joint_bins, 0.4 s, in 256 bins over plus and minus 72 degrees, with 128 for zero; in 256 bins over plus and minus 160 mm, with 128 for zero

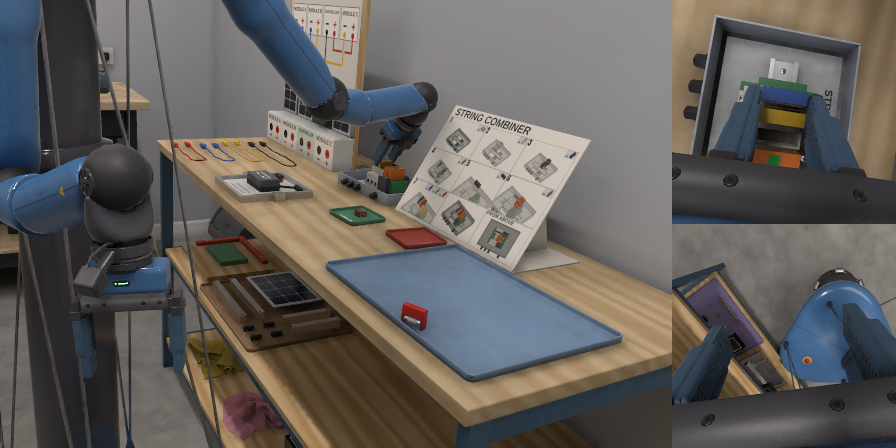R joints 11 -13 127 0 -107 -138, 359 -269 53, 11 -2 -99, -79 -61 -8, 94. L joints 73 39 56 -35 -88 -102, 137 824 96, -52 27 -81, 47 88 -1, 39. Torso joints 761. Base. Camera 888 -737 472, -47 82 -32, 85 52 8

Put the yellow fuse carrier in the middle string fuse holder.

127 128 128 128 128 129 255 128 129 122 128 132 131 75 128 128 128 128
